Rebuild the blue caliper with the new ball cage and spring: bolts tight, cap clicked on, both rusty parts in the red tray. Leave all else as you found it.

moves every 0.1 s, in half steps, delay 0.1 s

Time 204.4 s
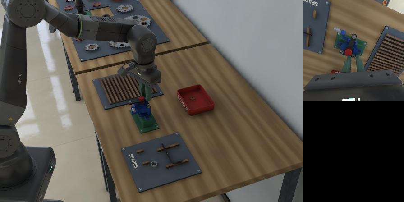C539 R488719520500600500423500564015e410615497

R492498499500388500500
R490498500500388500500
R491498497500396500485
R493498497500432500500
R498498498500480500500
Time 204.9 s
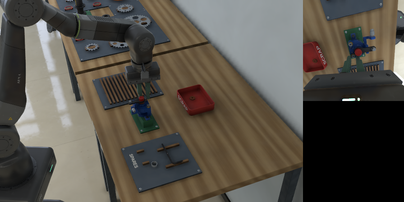C539 R486719521500600500407500463015e409614497

R500498500502540498500
R504498499502588498500
R506498499500610500500
R506498497500614500500
R506498497500614500500
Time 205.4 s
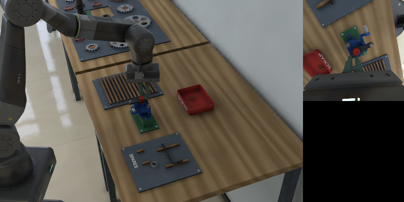C539 R487719521500600500402500520008e410614497

R505498495500614500500
R503498493500612500500
R503498493502606500500
R499498494502568500500
R497498496500526500500
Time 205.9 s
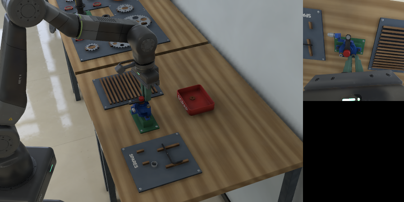C539 R488719520500600500457500590009e411615497

R498498498
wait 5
R498498498500500500510
R498498498500500500507
hold
hold
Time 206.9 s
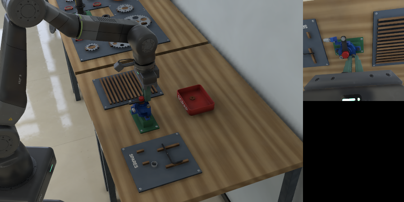C539 R488719519500600500467500595009e411615497

hold
hold
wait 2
R498480498
R497460496
R492450489
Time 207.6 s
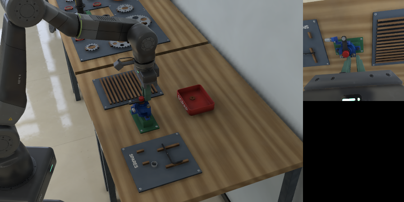C539 R488716519500600500467500595016e410614496

R484456480500498500515
R479478471
R478502467
R484518476
R492520489
